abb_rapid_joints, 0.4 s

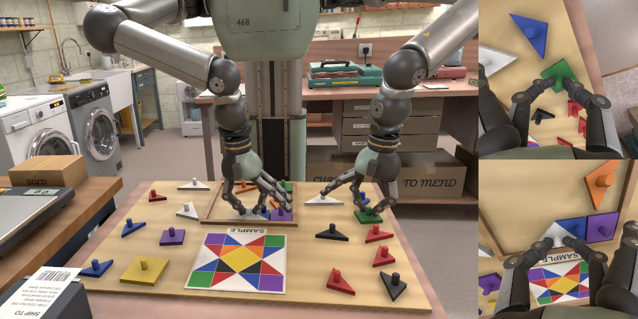R joints 79 17 -109 99 -63 -13 79, 432 -13 837, 0 10 -99, -1 99 10, 13, tips 0 -16 144, 23 95 135, 0 14 147, -23 95 135. L joints 84 54 -118 112 -57 -10 27, 407 262 838, -4 -9 -99, 46 88 -10, 9, tips 0 15 145, 23 -102 129, 0 -12 148, -23 -102 129. Torso joints 811. Base. Camera 1147 122 1243, -91 -19 -36, -18 98 -6
T_ROB_R: MoveAbsJ [78.9,16.6,-109.4,99.0,-63.2,-13.0,79.5], vmax, fine, tool0;
T_ROB_R: g_MoveTo 12.8;
T_ROB_R: Set_thumb [0.0,-16.4,144.3];
T_ROB_R: Set_index [23.0,95.0,135.4];
T_ROB_R: Set_middle [0.0,14.1,146.6];
T_ROB_R: Set_ring [-23.0,95.1,134.7];
T_ROB_L: MoveAbsJ [84.0,54.2,-117.8,112.3,-57.4,-10.2,26.7], vmax, fine, tool0;
T_ROB_L: g_MoveTo 8.9;
T_ROB_L: Set_thumb [0.0,14.8,145.1];
T_ROB_L: Set_index [23.0,-102.0,129.3];
T_ROB_L: Set_middle [0.0,-11.8,147.6];
T_ROB_L: Set_ring [-23.0,-102.2,129.0];
Set_torso [811.0];
Set_base [0.0,0.0,0.0];

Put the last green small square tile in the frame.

T_ROB_R: MoveAbsJ [80.2,17.2,-108.3,100.9,-64.8,-12.3,80.8], vmax, fine, tool0;
T_ROB_R: g_MoveTo 22.4;
T_ROB_R: Set_thumb [0.0,-22.0,144.4];
T_ROB_R: Set_index [23.0,99.0,132.4];
T_ROB_R: Set_middle [0.0,18.0,146.6];
T_ROB_R: Set_ring [-23.0,99.1,131.7];
T_ROB_L: MoveAbsJ [85.8,54.9,-116.8,113.7,-59.9,-8.5,27.9], vmax, fine, tool0;
T_ROB_L: g_MoveTo 0.0;
T_ROB_L: Set_thumb [0.0,14.3,144.4];
T_ROB_L: Set_index [23.0,-96.8,134.1];
T_ROB_L: Set_middle [0.0,-6.8,145.6];
T_ROB_L: Set_ring [-23.0,-97.0,133.4];
Set_base [0.2,-0.1,0.0];
